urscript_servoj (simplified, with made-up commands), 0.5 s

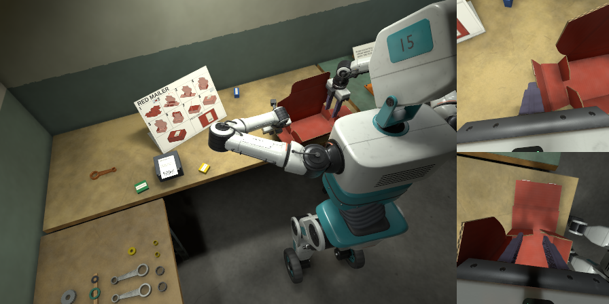R joints 109 17 -126 85 -66 64 -41, 500 -101 880, -1 0 -100, -99 -12 1, 54. L joints 104 63 -120 132 -124 62 -96, 442 241 883, 44 -5 -89, 8 -99 9, 0. Torso joints 355. Base. Camera -380 553 1895, 60 -6 -80, -20 -98 -7
right: servoj([1.9038, 0.2944, -2.2025, 1.4785, -1.1492, 1.1138, -0.7121])
right: rq_move(148)
left: servoj([1.8138, 1.1006, -2.1015, 2.2988, -2.1611, 1.0839, -1.6699])
left: rq_move(255)
set_torso([0.355])
set_base([0.000, 0.000, 0.0000])

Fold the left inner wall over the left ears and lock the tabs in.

right: servoj([1.8324, 0.2569, -2.1607, 1.3134, -1.0126, 1.3042, -0.8526])
right: rq_move(53)
left: servoj([1.8138, 1.0968, -2.1007, 2.2946, -2.1572, 1.0834, -1.6714])
set_base([0.000, 0.000, -0.0001])
